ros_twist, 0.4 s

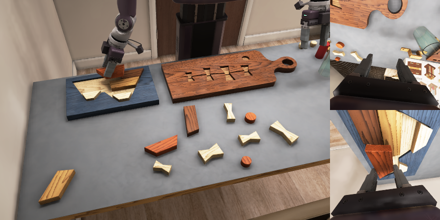R 194 -504 95, 0 -43 -90, 100 1 0, 46. L 348 263 192, 40 0 -92, 0 100 0, 68. Base. Camera 1087 -474 828, -65 15 -75, 23 97 -1

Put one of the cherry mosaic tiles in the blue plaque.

right_twist: {linear: {x: -0.033, y: -0.023, z: -0.029}, angular: {x: -0.01, y: -0.01, z: -0.01}}
right_gripper: {position: 0.036}
left_twist: {linear: {x: -0.001, y: -0.001, z: 0.000}, angular: {x: 0.00, y: 0.00, z: 0.00}}
left_gripper: {position: 0.068}
cmd_vel: {linear: {x: 0.000, y: 0.000}, angular: {z: 0.000}}
